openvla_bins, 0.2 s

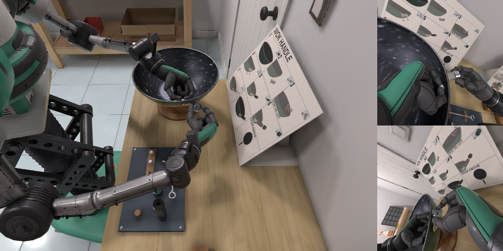R 27 -51 668, -26 -75 60, 94 -5 34, 11, tips 16 29 124, 16 64 126, 7 45 63, -10 43 56, -22 42 51. L -16 -73 705, 19 96 -22, -91 9 -40, 0, tips 18 -35 106, 19 -56 108, 7 -45 65, -10 -42 58, -22 -42 52. Base. Camera 646, -1 -62 -78

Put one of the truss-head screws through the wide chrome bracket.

128 128 128 128 128 128 0 128 128 128 128 128 128 128 128 128 128 128 128 128 128 128 128 129 127 128 128 128 1 128 128 128 128 128 128 128 128 128 128 128 128 128 128 128 128 128 128
